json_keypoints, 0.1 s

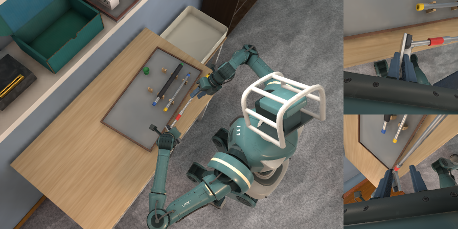R 375 -28 222, 31 46 -83, -51 -66 -55, 37. L 365 175 125, 19 -45 -88, -28 -88 39, 7. Base. Camera 149 535 1420, 20 -32 -93, -78 -62 5
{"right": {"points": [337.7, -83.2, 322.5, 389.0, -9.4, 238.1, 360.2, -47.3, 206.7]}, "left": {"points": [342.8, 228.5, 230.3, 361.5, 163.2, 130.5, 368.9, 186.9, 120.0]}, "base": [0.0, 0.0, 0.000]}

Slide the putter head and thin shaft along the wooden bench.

{"right": {"points": [339.6, -117.6, 331.9, 374.8, -28.8, 253.9, 367.0, -73.8, 219.9]}, "left": {"points": [342.5, 229.3, 231.2, 362.2, 166.3, 130.5, 367.7, 183.8, 122.6]}, "base": [-0.3, 0.2, 0.000]}
